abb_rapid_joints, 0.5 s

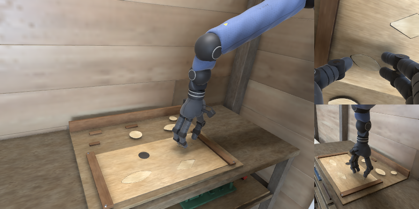R joints 120 26 -125 122 -59 11 81, 630 -97 53, 0 -1 -100, -17 99 -1, 50, tips 0 -37 177, 15 35 178, -15 35 178. Torso joints 617. Camera 125 403 499, 76 -51 -41, -52 -85 9
MoveAbsJ [119.7,26.4,-125.2,122.3,-59.2,11.4,81.1], vmax, fine, tool0;
g_MoveTo 49.9;
Set_thumb [0.0,-37.0,176.5];
Set_index [15.2,35.3,178.4];
Set_middle [-15.2,35.4,178.2];
Set_torso [617.3];

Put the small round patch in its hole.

MoveAbsJ [119.7,26.4,-125.2,121.6,-59.4,11.7,80.4], vmax, fine, tool0;
g_MoveTo 52.0;
Set_thumb [0.0,-37.8,176.5];
Set_index [15.2,36.4,178.3];
Set_middle [-15.2,36.3,178.1];
